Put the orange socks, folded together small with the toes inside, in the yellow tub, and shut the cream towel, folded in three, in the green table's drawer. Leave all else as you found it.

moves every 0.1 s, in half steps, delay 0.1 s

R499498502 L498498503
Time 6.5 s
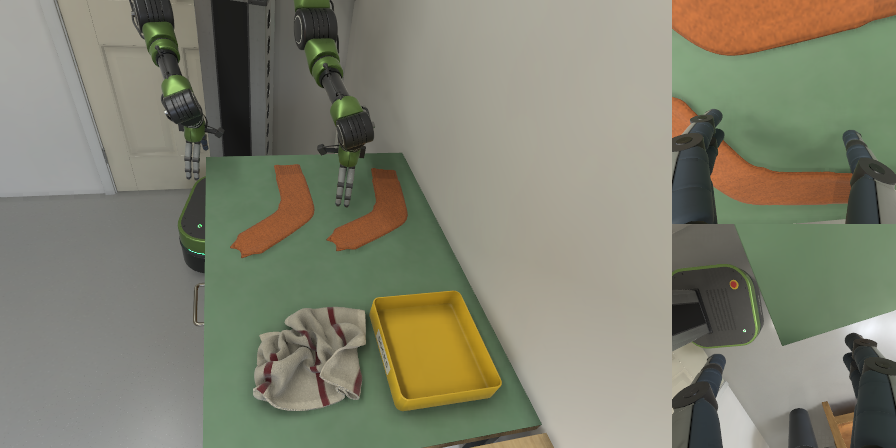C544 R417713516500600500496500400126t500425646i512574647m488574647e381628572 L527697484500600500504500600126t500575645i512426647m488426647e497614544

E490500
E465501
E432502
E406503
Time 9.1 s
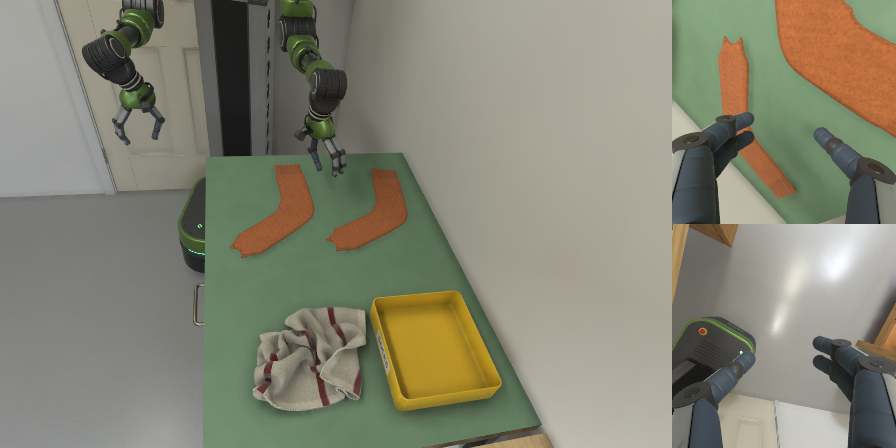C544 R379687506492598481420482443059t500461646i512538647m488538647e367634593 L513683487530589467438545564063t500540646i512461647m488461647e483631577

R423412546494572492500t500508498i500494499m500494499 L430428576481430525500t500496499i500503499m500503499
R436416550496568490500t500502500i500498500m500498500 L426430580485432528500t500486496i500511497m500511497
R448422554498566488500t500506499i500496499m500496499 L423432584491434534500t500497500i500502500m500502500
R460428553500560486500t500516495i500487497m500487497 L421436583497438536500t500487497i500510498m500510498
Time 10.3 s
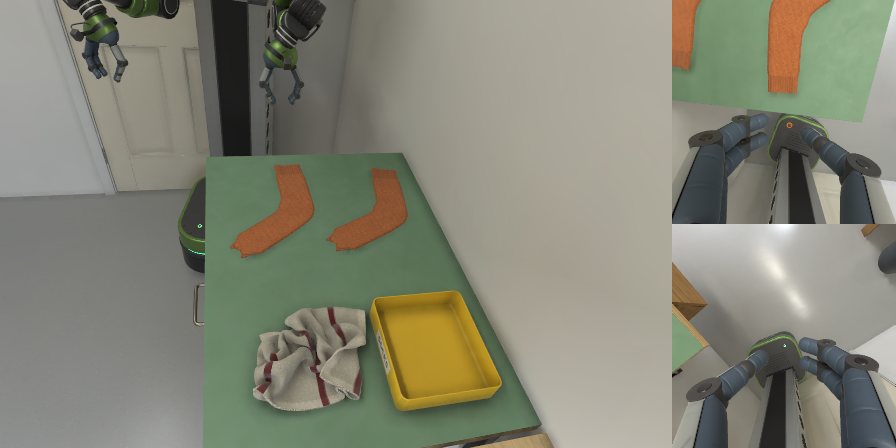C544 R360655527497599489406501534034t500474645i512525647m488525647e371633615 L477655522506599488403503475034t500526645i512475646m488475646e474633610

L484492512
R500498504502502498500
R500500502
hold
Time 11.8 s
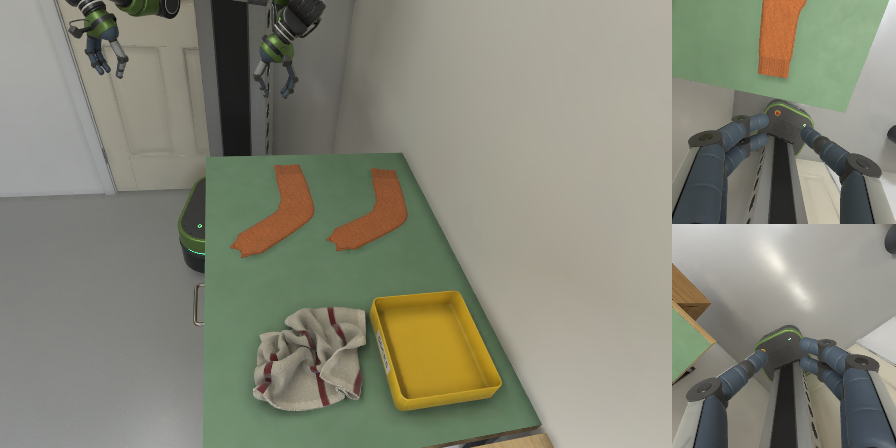C544 R361653529501600492408504540034t500473645i512525647m488525647e371633615 L473653525499600493405496468035t500526646i512475646m488475646e473633612

B503496505
B507492511
B511488517
B515485523
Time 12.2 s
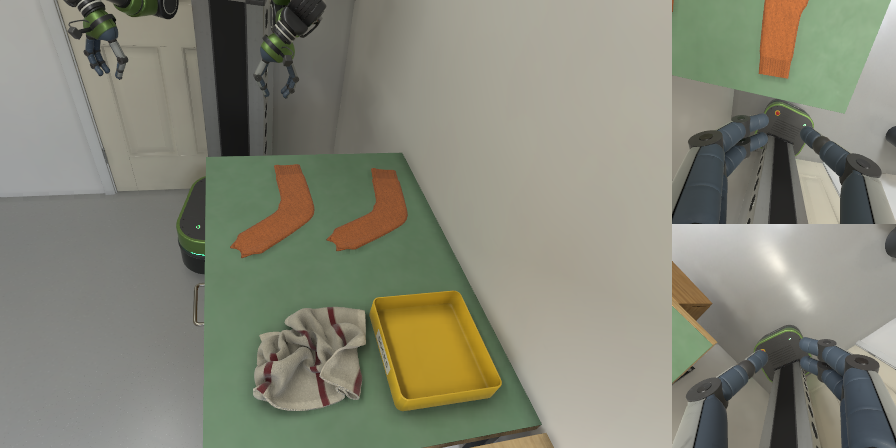C544 R361653526501600492407504538034t500473645i512525647m488525647e370633613 L474653525499600493406496466035t500526646i512475646m488475646e472633611

B518481528
B522477534
B525473539
B528470544
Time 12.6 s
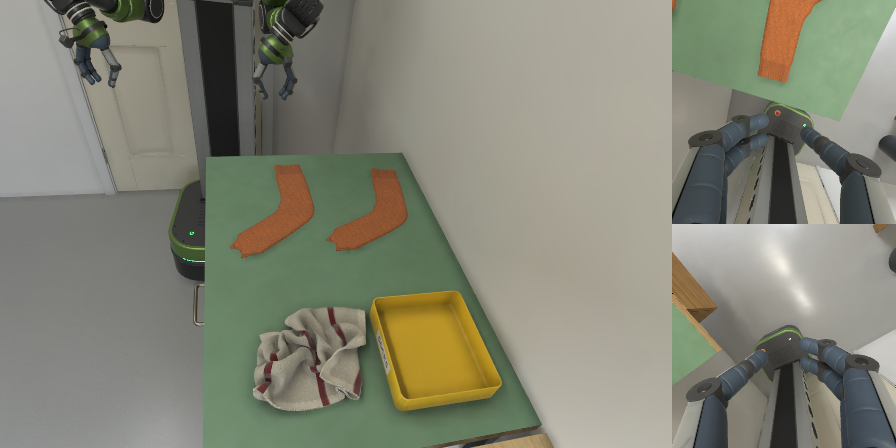C544 R361653513502600492404504529034t500473645i512525647m488525647e362633601 L473653522499600493410496457035t500526646i512475646m488475646e464633608

B532466549
B535464554
B538461559
B541459562
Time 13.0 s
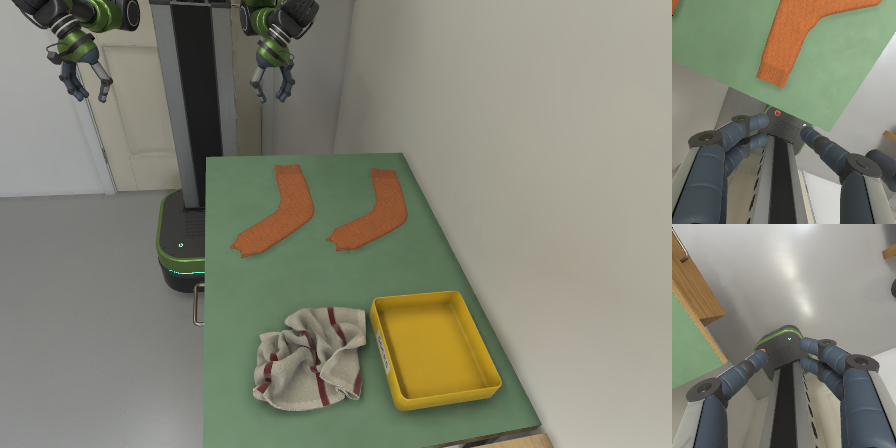C544 R362653491503600492401504515034t500473645i512525647m488525647e351633580 L472653517500600493417496444035t500526646i512475646m488475646e451633601

B544456566
B546454569
B547452572
B549451574
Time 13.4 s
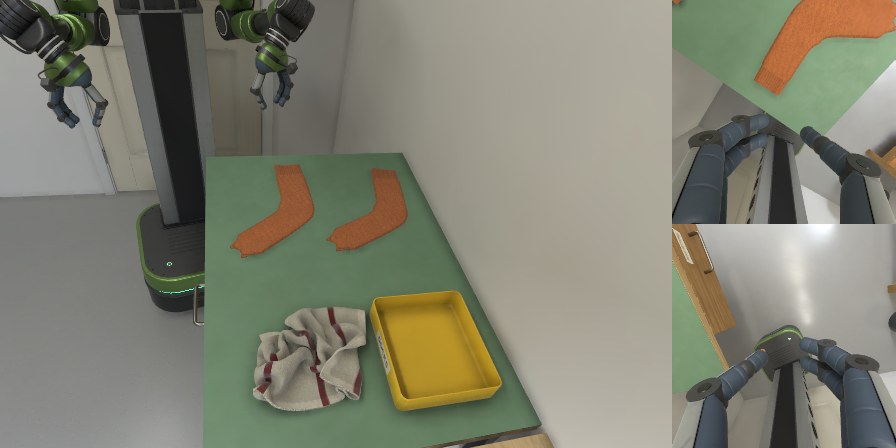C544 R370653463504600493400504495034t500473645i512525647m488525647e342633548 L472653509502600493430496429035t500526646i512475646m488475646e436633588

B551450577
B553449578
B553448579
B554447580
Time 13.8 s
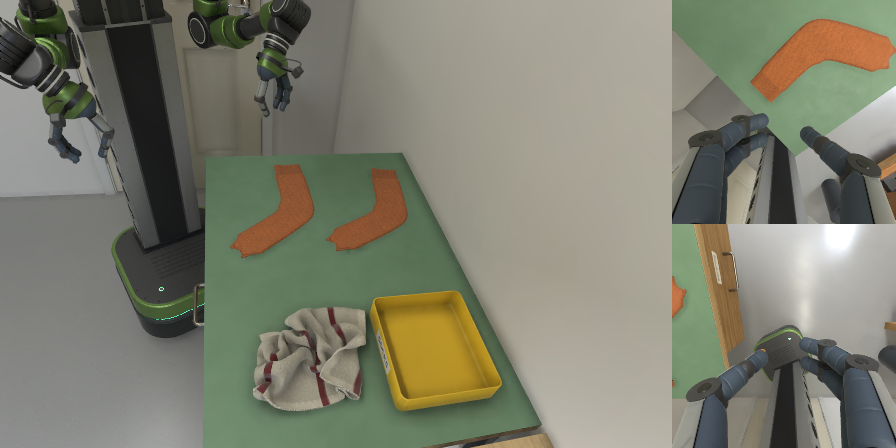C544 R386653433506600494404504472034t500473645i512525647m488525647e339633510 L475653502503600494448496415035t500526646i512475646m488475646e421633571

B554447581
B554447581
B553447581
B553448580
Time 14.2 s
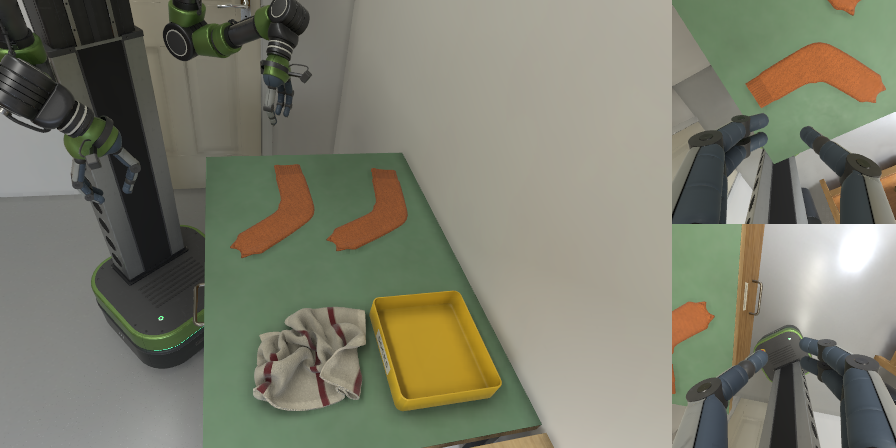C544 R409653406507600496414504450034t500473645i512525647m488525647e345633470 L479653494505600495470497405035t500526646i512475646m488475646e411633548

B552449578
B551450576
B549451574
B548453572
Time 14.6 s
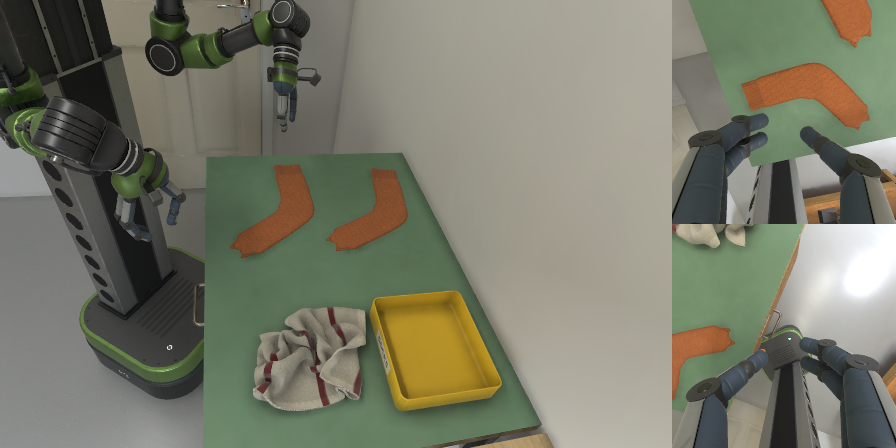C544 R437653386508600498427504431034t500473645i512525647m488525647e360633434 L485653488506600496493497400035t500526646i512475646m488475646e406633525

B545454569
B543456565
B540459561
B538462557
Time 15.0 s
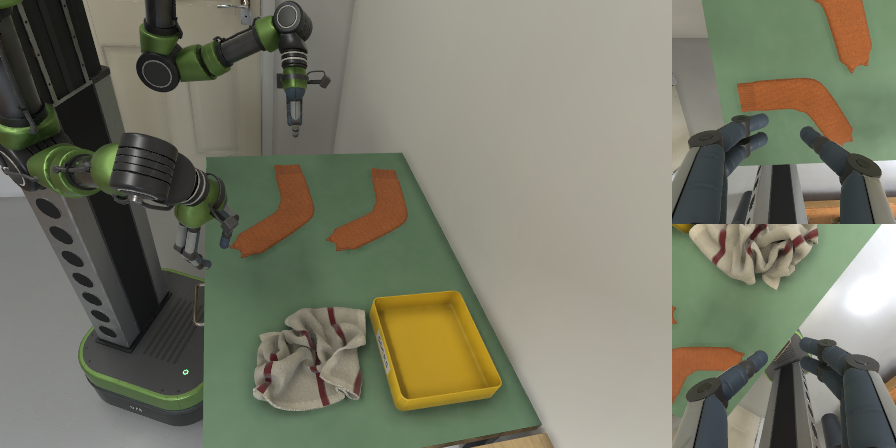C544 R465654375508600499443504418034t500473645i512525647m488525647e380633405 L491653484506600497513497401035t500526646i512475646m488475646e406633504

B535465553
B532467549
B528470544
B524474539
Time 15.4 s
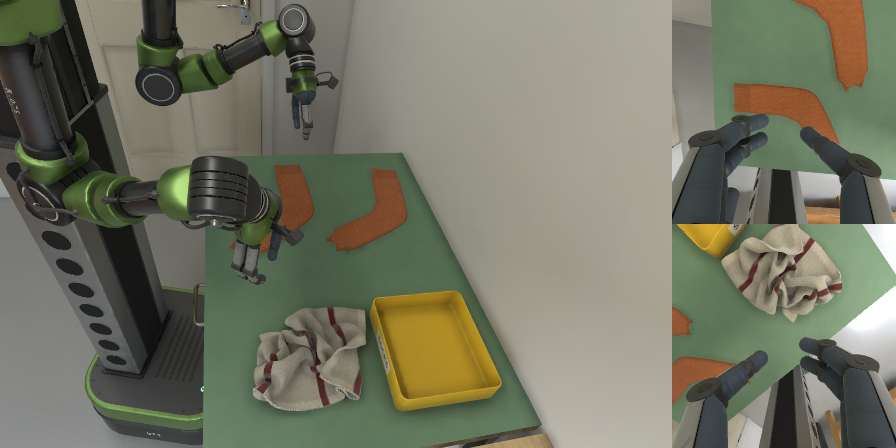C544 R487654370508600500456504410034t500473645i512525647m488525647e399633386 L496653482507600498528497404035t500526646i512475646m488475646e409633488

B521478533
B518481527
B514485522
B510489516
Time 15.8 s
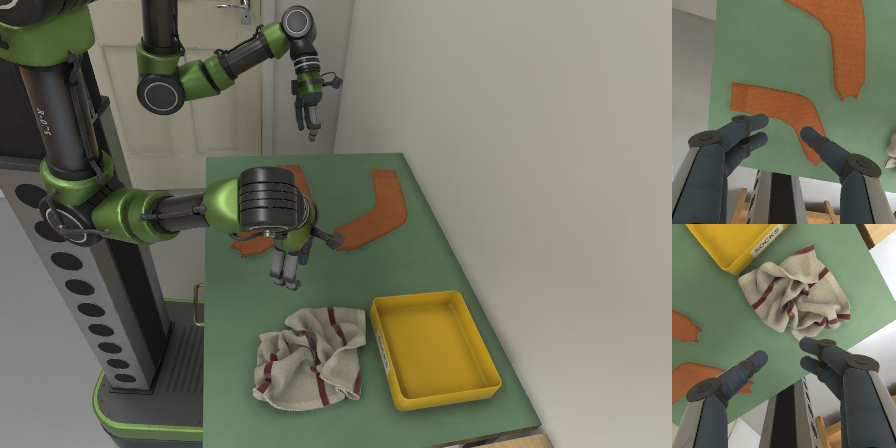C544 R501653369508600501465504407034t500473645i512525647m488525647e413633376 L499653481507600499537497407035t500526646i512475646m488475646e412633478

B506493510
B503496505
hold
hold
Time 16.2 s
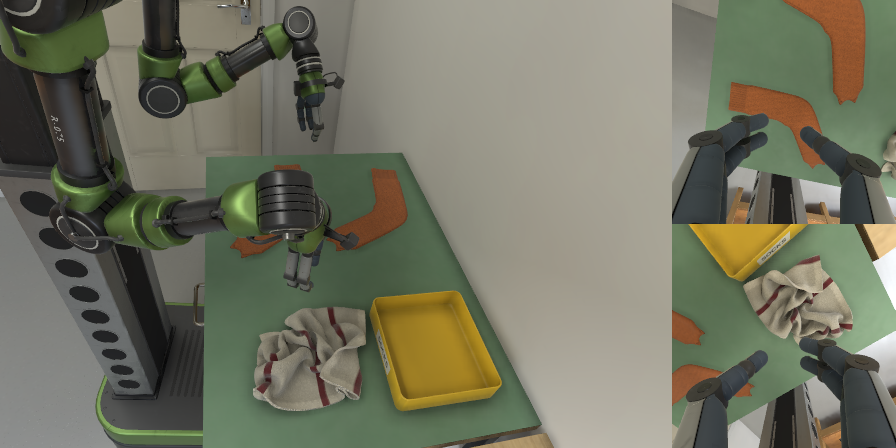C544 R505653369508600501467504406034t500473645i512525647m488525647e418633373 L500653481507600499539497408035t500526646i512475646m488475646e414633475

hold
hold
hold
hold
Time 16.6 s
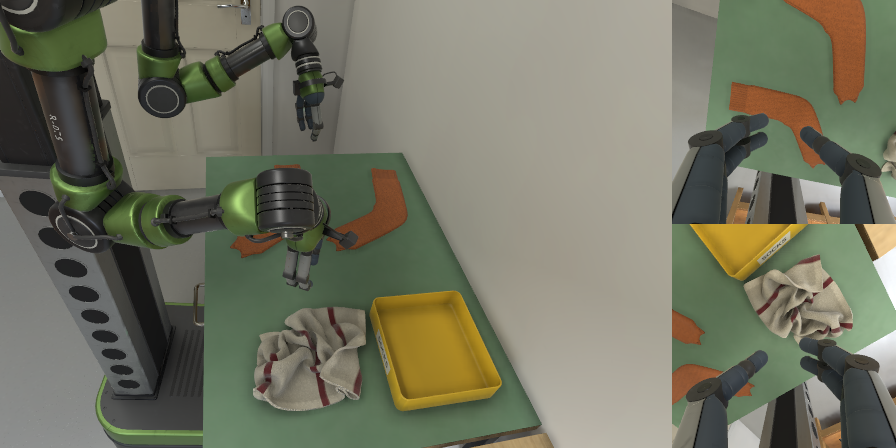C544 R504653369508600501467504406034t500473645i512525647m488525647e418633373 L500653481507600499539496408035t500526646i512475646m488475646e414633475

hold
hold
hold
R498506500e500508500 L498506500e500508500
R498518500e500518500 L498518500e500518500
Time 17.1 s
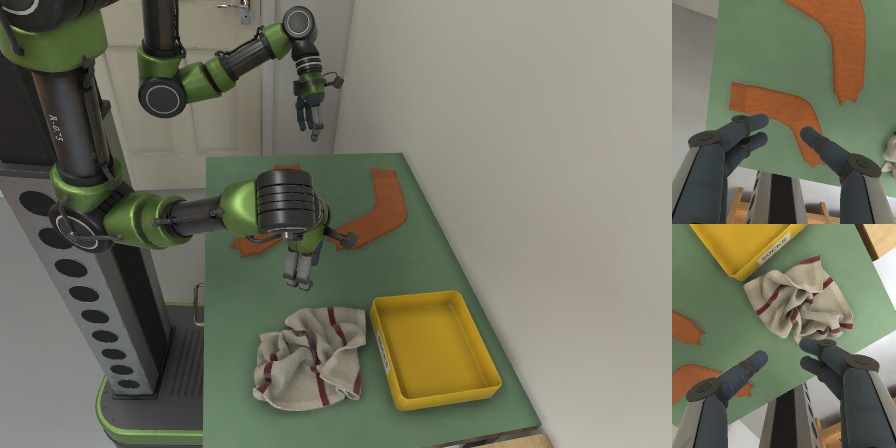C544 R504653369508600501467504406034t500473645i512525647m488525647e418633373 L500653481507600499539496408035t500526646i512475646m488475646e414633475

R498526500e500526500 L498526500e500526500
R498520500e500522500 L498520500e500522500
R498510500 L498510500
hold
